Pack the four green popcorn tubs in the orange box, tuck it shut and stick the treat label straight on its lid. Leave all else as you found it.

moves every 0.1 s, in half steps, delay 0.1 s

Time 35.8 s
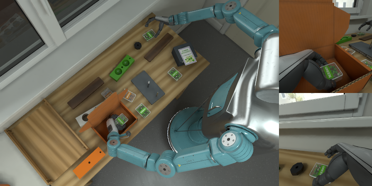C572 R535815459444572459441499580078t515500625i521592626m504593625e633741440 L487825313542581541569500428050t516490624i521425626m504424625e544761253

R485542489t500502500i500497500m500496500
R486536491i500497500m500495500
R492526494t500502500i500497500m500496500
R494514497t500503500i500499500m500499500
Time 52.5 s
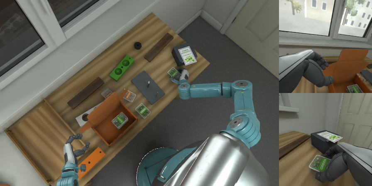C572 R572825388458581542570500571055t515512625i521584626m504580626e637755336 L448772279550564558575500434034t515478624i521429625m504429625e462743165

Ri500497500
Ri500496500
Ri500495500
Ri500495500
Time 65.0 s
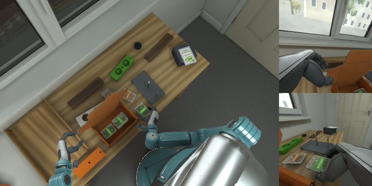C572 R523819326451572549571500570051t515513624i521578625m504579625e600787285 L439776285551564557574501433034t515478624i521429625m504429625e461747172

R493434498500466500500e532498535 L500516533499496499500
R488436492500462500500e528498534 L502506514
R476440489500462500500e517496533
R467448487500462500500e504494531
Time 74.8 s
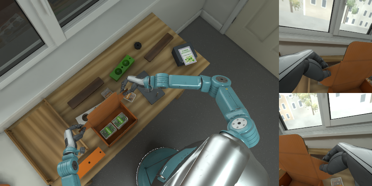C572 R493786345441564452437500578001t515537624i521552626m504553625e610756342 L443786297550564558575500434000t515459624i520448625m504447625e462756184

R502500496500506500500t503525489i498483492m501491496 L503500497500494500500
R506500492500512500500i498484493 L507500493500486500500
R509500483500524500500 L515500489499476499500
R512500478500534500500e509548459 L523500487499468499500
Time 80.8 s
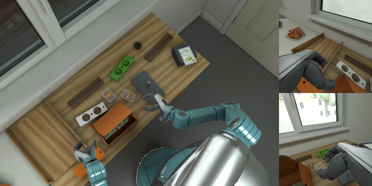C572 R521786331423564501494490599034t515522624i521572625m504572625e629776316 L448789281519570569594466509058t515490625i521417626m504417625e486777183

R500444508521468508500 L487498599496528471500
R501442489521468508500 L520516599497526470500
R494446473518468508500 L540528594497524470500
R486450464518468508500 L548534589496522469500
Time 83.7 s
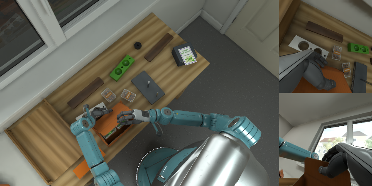C572 R491770302409536477459412523021t515529624i521565625m504566625e615784303 L471804323583540540551418476058t515490625i521417626m504417625e479763233

hold
hold
hold
Rt500503500i500497500m500498500
Rt500505500i500494500m500496500
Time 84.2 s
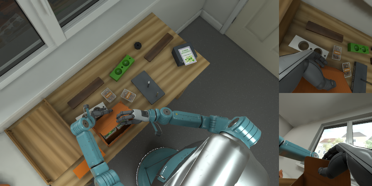C572 R491771302409535477460411523024t515527624i521566626m504567625e614784301 L471804323583540540551418476058t515490625i521417626m504417625e479763233

Rt500505500m500496500
Rt500504500i500494500m500495500
Rt500504500i500494500m500495500
Rt500504500i500499499m500495500
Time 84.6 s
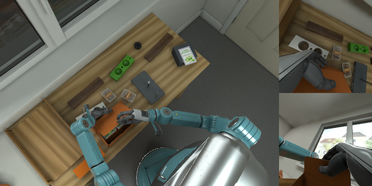C572 R491771302409535477460411523013t515533624i521560626m504561625e614784301 L471804323583540540551418476058t515490625i521417626m504417625e479763233

Rt500504500i500501499m500495500
Rt500504500m500495500
Rt500504500m500495500
Rt500504500m500495500
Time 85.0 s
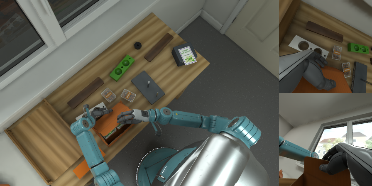C572 R491771302409535477460411523005t515538624i521560625m504555625e614784301 L471804323583540540551418476058t515490625i521417626m504417625e479763233

Rt500504500
Rt500505498i499497499m500499499
Rt502517493i499489496m500496497
Rt503527487i499482493m501492495
Rt503528486i499481492m501491495
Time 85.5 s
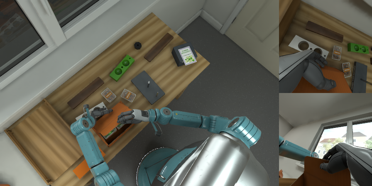C572 R491771302409535477460411523000t516542624i521559625m504551625e614784301 L471804323583540540551418476058t515490625i521417626m504417625e479763233

R501500499504500504500i499481492m501491495 L500500500501500501500
R501502499511500509500m500490495 L501500499504500502500
R503504494519500518500
R505508493527500524500 L499500499503500503500
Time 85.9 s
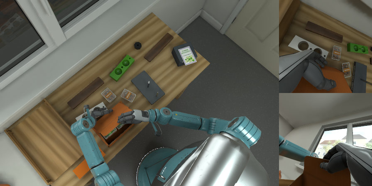C572 R491771302408532479464409519000t517543623i520558625m505551624e614785298 L471804323582540541552418474058t515490625i521417626m504417625e479763232

R507510493530502527500e471510429 L500498500
R507512493530500527500e474504453 L501500499501500501500
R506514492528500528500e479500486
R506514492528500528500t499526487i500479491m500492496e483498511
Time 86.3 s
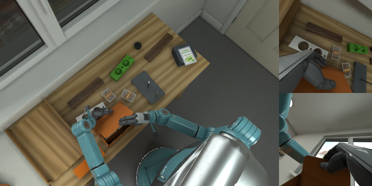C572 R493773301403518484482402499000t518543623i520559625m505550624e609787285 L471804323582540541553419473058t515490625i521417626m504417625e479764231

R506516492530500527500e485498522 L501500499
R506520492530500527500e483498529
R506522492530500527500t493526486i493481491m500497498e479496530
R506526495531500526500 L501502499
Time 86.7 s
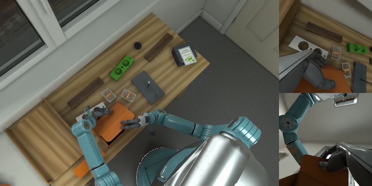C572 R494776299401501487502402479000t523543623i528559625m505546623e605787288 L471804323582540541553420473058t515490625i521417626m504416625e479764231

R506534495527500521500i494479490m500498498 L503500497501500501500
R506540492519500515500t493524488i499477490 L503500497503500503500
R506544492503500503500 L503500497503500503500m500503500
R503546494489500488500t492521489i502477490m500494497 L503500497503502503500
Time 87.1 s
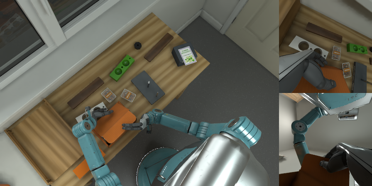C572 R496782297402489486515408463000t521547622i517560625m504550624e600786291 L472804322581541542554421472059t515490625i521417626m504414626e480765230

R500544500478500479500t491518490i503476489m501491495 L503502497m500505499
R497540506473500473500t491515491m501488494 L504504496501500501500
R491538511470500467500 L504504496501500501500m498508499
R487532515470502467500t498520489i502480491m501488494 L507506496m498511499
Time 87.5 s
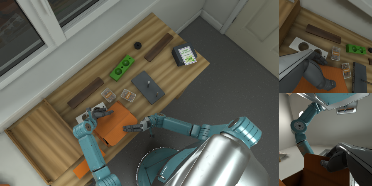C572 R497790296401500486504403478000t521549621i519560625m503554626e602786288 L471803322580542543557424470062t515490625i521417626m507409626e480766229

R485526516476502473500 Lm496514499
R485520516482502481500 L509506495497500497500m495516498
Lm495518498
Lm495520498
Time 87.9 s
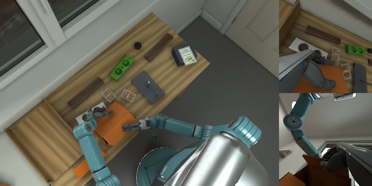C572 R496793297402511485491401492000t523545623i524557624m507559627e606787287 L471803323579542544558425468063t515490625i521417626m507408625e480767228

Lm496521498
Lm496521497
Lm497521497
Lm497522496
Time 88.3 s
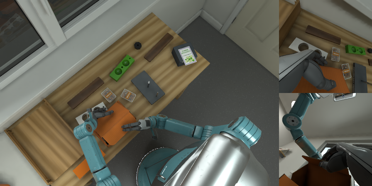C572 R496793297402510485491401492000t522544623i524556624m507560627e606787287 L471804322579542544558425468061t515490625i521417626m505411626e480767227

hold
R490516509 Lm498522495
R488520511 Lm498523495
R487526512
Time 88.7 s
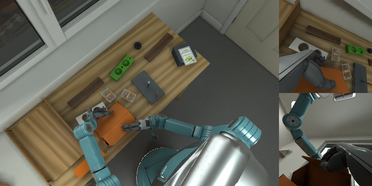C572 R496793297402510485491401492000t521544623i524556624m507562628e606787287 L471804322579542544558425468060t515490625i521417626m504413626e480767227

R484530515 Lm499524494
R485530516
R485528516 Lm499524494
Lm499525493
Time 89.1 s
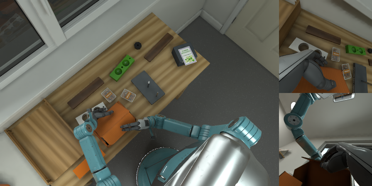C572 R495795298401508485494401492002t518545623i524557624m509567629e602787288 L471804322579543544558425468060t515490625i521417626m504414626e481767227

hold
Lm499526493
hold
R488520511t502519491i497487495m496482494 L509502495496502496500m500526492
R490518507t500507497i499496498m498493498 L509502492501502501500m500527492
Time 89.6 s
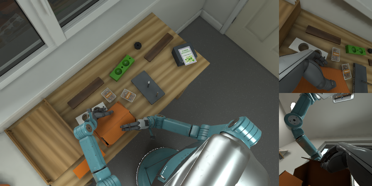C572 R495796298401507485494400492002t517545623i524557624m509567629e601786288 L471804322579543544558425468060t515490625i521417626m504414626e481767227

R493516504496500484500t500499500i500501500m500499500 L510502491508500506500e501516472
R497514500494500481500t501498500m501499499 L509502492508500506500e500512473
R500512497488500478500t501498500i500499499m500497499 L506502495503500503500
R503514494481498476500t501499500i500499499m499496499 L503500497501500501500m499514495
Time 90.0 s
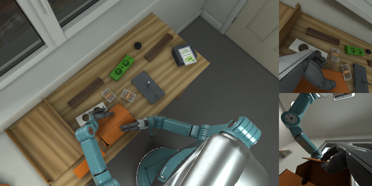C572 R494797298402511484490401493011t516543623i525562625m511575630e603787288 L472804322577544547561430464054t515490625i521417626m504426623e481770223

R503518494476498473500t501493500i499503499m498496498 L502500496503500503500m500509497
R502520493473500470500t500483501i499511500m495497497 L500502494504498504500m500504498
R502520496473500470500t500480501i497513501m494495496 L499506496504498504500m499497501
R500520500473500470500t499482500i497507501m492490495 L500506497504498504500m499494502
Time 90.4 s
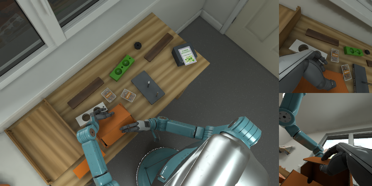C572 R496800295405523480475403507024t516534624i524566624m512581629e609787287 L472804321575544548564433462048t515490625i521417626m504438619e481771221

R498520504473502470500t500492500i498500500m493487494 L499506496505500506500m499491503
R497516506474502472500t500501500i499496500m495488495 L500510494505500506500m499488504
R498514507477502475500t500504500m497491496 L500510494507500507500m500487504
R500516503481500479500t500504500m498495499 L500512494511498512500m500484505
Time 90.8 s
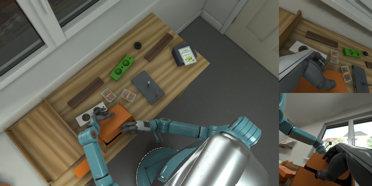C572 R496803294410536474458412523037t515519624i521572625m504570622e614787288 L472804321573545551567438459049t515490625i521417626m504435620e482772219

R501524501485500484500 L502516493515498516500m500482504
R503520500 L506516492519500521500m499481504
R504514499m498502501 L508518490522500524500m499480504
R504508496m499504502 L505520490520498522500m498481504
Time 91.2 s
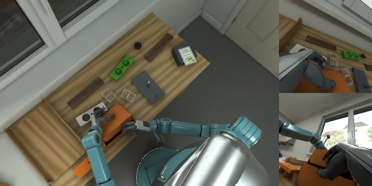C572 R497806294414542470450419531030t516523624i521570625m503564621e616786290 L472804320567547557574451453055t515490625i521417626m505424623e485776213

R506500497m499506503 L505514493519498521500t495499500m500500501
R511492498m499507504 L506516495519500521500t492498500m500508499
R521488500m500508504 L507516496518500519500t490498500m501509499
R532486503m500509503 L507518496518500519500t488497499
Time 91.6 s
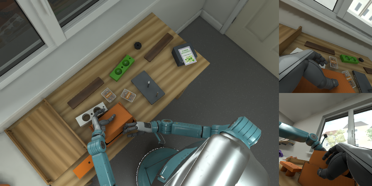C572 R499807293414542470449419531030t516523624i521570625m502566623e618786289 L472806319560547565580470448062t522491625i521417626m504412626e489779207

R542486508m502504501 L506516495516500521500t488497499
R549486518m502499499 L503514494515500519500t489496499
R550488528m502497499 L502514496515500516500
R549490533e545486511 L500514497513500515500t492497499
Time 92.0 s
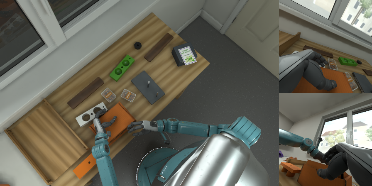C572 R507804294415543470449420531034t516523624i521570625m503573626e627784291 L473808319554545570583486445059t516491624i521417626m504416626e492781203

R546492536 L500510497512500513500t493497499
R538494530m500499500 L500508497508500509500
R526494522 L499508496504500507500
R512498510 Lt495497500
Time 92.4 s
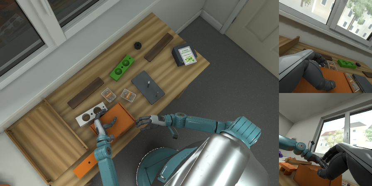C572 R517802301415543470449420531032t516523624i521570625m504571625e635781293 L474809318551543574583497445059t514490624i521417626m504416626e492781201

R503500503 L499508499
L499508499500500503500
hold
hold
R504500507504498502500t500499500i500501500m500501500 L497502503t497496500i500503500m500503500
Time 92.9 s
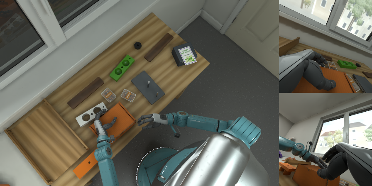C572 R518802303415542470449420531032t516523624i521570625m504570625e637781294 L473809318550543575583499445058t515490624i521417626m504416626e492781200

R511502515513496502500 L496492504t499491500i500508500m500509500
R520502525524494503500 L493466504498504507500t500488500i500512500m500512500
R530502533530490503500 L492444500499508511500t501489500i500512500m500513500
R535502536534488504500 L482458481496516520500t501490500i500506500m500506500
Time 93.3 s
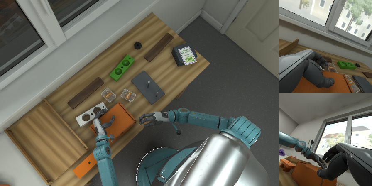C572 R521802306415545472450416520034t515522624i521571625m504571625e638780297 L472804319550545574582501443039t514481625i521426626m504426626e492781201

R537504537537488505500 L475484463493522525500t501497500i500505500m500505500
R534502537537488505500 L468492453493524528500t500496500
R534502537537488505500 L470488452493526528500t500495499i499506499m500504499
R535502536535486503500 L471486451493526528500t500498500i500501500m500501500
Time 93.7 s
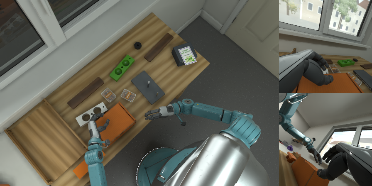C572 R529802314416549477452413493034t515522624i521571625m504571625e641776305 L467800310551558564571512431026t515474625i521433626m504433626e481775194

R535504538535486503500 L472484455493524528500
R535504538537488505500 L479488465495518521500
R535502536537488505500 L485492478497512514500
R535502536535488503500 L495496488
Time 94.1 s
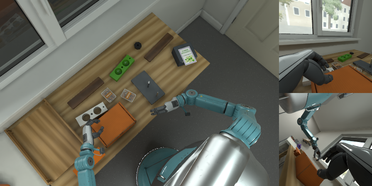C572 R537803322416552483456417465034t515522624i521571625m504571625e644771311 L462798302549569553557521421024t515473625i521434626m504434626e470766187

R534502537535488503500 L499498496
R534504537537488505500
R535504538535488506500
R537504537537486505500
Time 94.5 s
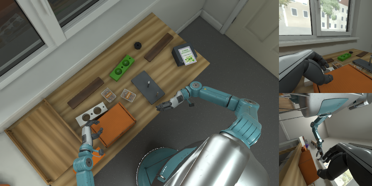C572 R544804330416553490463429441034t515522624i521571625m504571625e646767317 L461798301548570552556521420024t515473625i521434626m504434626e469765186

R535504536535488503500
R534504537535488503500
R535504536537488505500
R535504536537488505500
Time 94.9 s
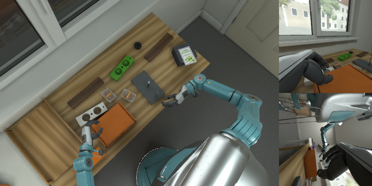C572 R552804338415552496471446421034t515522624i521571625m504571625e647763321 L461798301549570552556521420024t515473625i521434626m504434626e469765186

R537504537535488503500
R535502538535488503500
R534504537537488505500
R534504537537488505500
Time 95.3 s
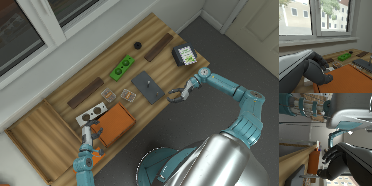C572 R559805346413550502480468407034t515522624i521571625m504571625e649759324 L461798301549570552556521420024t515473625i521434626m504434626e469765186

R537504537537488505500
R537504537535488503500e507488507
R537504537535488503500
R535504536535488503500
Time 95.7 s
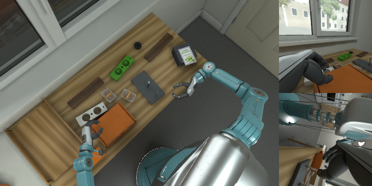C572 R567806354412546507489494401034t515522624i521571625m504571625e651755326 L462798301549570552556521420024t515473625i521434626m504434626e469765186

R534504537537488505500
R535506538537488505500
R535504538537488505500
R537504537535488503500
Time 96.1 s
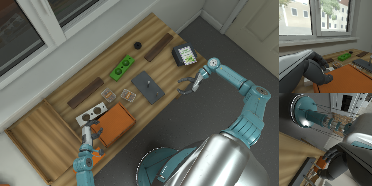C572 R574806363409541510498520402034t515522624i521571625m504571625e652753328 L461798301549570552556521420024t515473625i521434626m504434626e469765186

R535504536535488503500
R535504538537488505500
R535506538537488505500
R535506538537488505500
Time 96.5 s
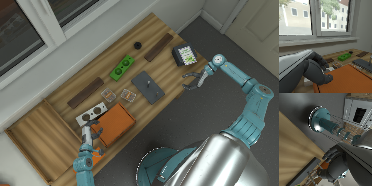C572 R582807371407535512506546411034t515522624i521571625m504571625e654750328 L461798301549570552556521420024t515473625i521434626m504434626e469765186

R537504537535488503500
R537504537535488503500
R535504538537488505500
R535504538537488505500
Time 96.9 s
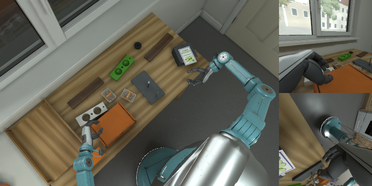C572 R590808378405529512512567427034t515522624i521571625m504571625e655748329 L461798301549570552556521420024t515473625i521434626m504434626e469765186

R535504538537488505500
R535506538537488505500
R535506538537490505500
R535504538537490505500
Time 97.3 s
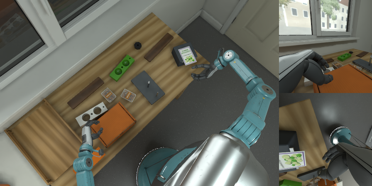C572 R597809387403523510515585449034t515522624i521571625m504571625e655748329 L461798301549570552556521420024t515473625i521434626m504434626e469765186

R535504538537488505500
R534504540537488505500
R534506540535488503500
R534504540535488503500
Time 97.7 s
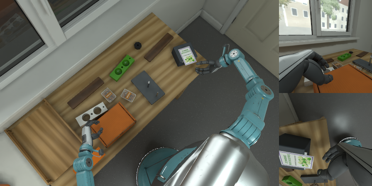C572 R605809395402517507515595474034t515522624i521571625m504571625e654749329 L461798301549570552556521420024t515473625i521434626m504434626e469765186

R534504537535490503500
R526504528527492503500
R518502519518494502500
hold
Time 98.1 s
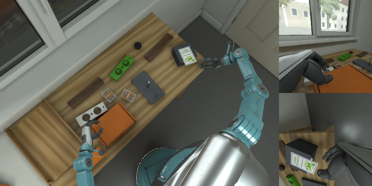C572 R611810401401514503514599497034t515522624i521571625m504571625e649750332 L462798301549570552556521420024t515473625i521434626m504434626e469765186

hold
hold
R490502501t500504500i500495500m500495500
R474504502
R457506501i500495500m500495500
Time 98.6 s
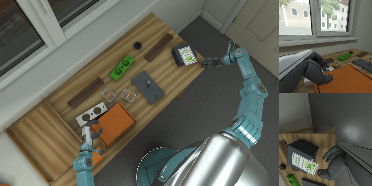C572 R611810402401514503514599499032t516523624i521570625m504570625e648751333 L462798301549570552556521420024t515473625i521434626m504434626e469765186

R448508502t500503500i500497500m500497500
R448506502t499503500m500498500
R453506502t500499500
R466506501t500505499i500495499m500497499
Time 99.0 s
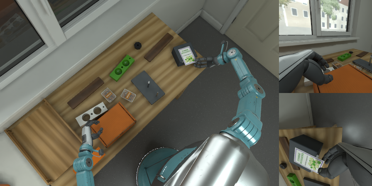C572 R601811402401514503514599499023t515527624i521565625m504565625e646753333 L461798301549570552556521420024t515473625i521434626m504434626e469765186

R479504500t500501500i500499500m500499500
R489500499t500503500i500498500m500499500
Rt501509498i500495498m500497499
Rt500500501i500502500m500501500
